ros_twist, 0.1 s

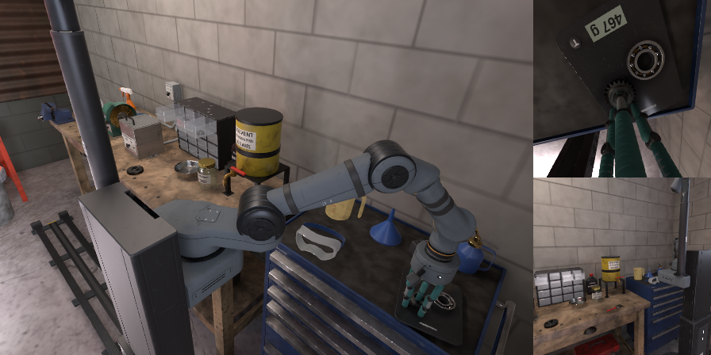R 455 -454 114, 0 0 -100, 50 -87 0, 35. Base. Camera -257 -500 841, 64 57 -51, 68 -73 4

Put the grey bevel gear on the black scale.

twist: {linear: {x: 0.001, y: 0.000, z: 0.015}, angular: {x: 0.00, y: 0.00, z: 0.00}}
gripper: {position: 0.035}
cmd_vel: {linear: {x: 0.000, y: 0.000}, angular: {z: 0.00}}
